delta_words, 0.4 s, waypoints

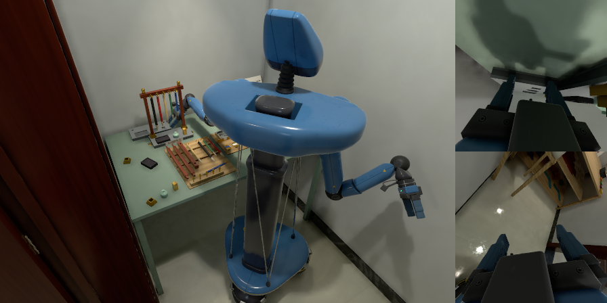R 796 934 758, 17 64 -75, -27 -70 -66, 94. L -413 1020 1647, -65 68 -34, 47 1 -88, 60. Base. Camera 1851, -1 61 79, 100 1 0

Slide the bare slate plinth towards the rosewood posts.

R left 3 up 3 tipaway 0 L left 40 down 8 near 22 tipnear 5 ccw 1 tipleft 8 open 1 B500500499
